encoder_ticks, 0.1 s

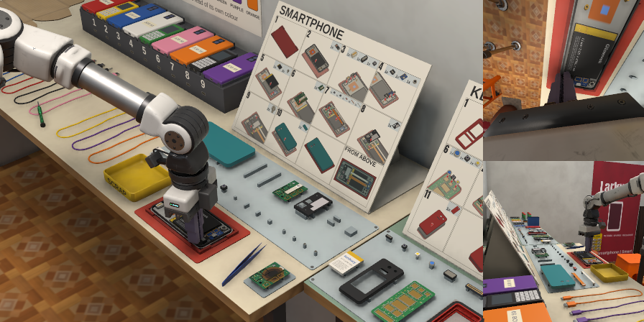R joints -37 104 106 120 86 69 0, 632 -142 24, 0 0 -100, 99 16 0, 4. Torso joints 619. Camera -232 -897 949, 67 49 -56, 57 -82 -5
1628,3230,3260,3417,3027,2832,2051,4,619

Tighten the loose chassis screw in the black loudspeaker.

1628,3229,3261,3414,3024,2834,2056,9,619
